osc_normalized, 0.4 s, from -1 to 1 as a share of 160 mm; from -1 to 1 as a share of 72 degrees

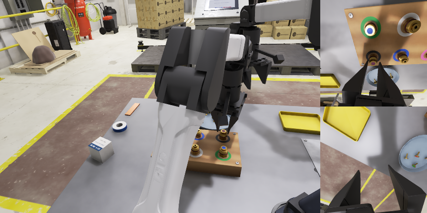R 400 -294 119, -6 -2 -100, -4 100 -2, 75. L 284 -46 73, 9 -11 -99, 81 58 1, 28. Camera -110 317 467, 80 -33 -50, -42 -90 -8

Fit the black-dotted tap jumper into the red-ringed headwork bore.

[0.000, 0.000, 0.000, 0.000, 0.000, 0.000, -1.00, -0.008, 0.012, 0.031, 0.008, 0.003, 0.000, 0.25]
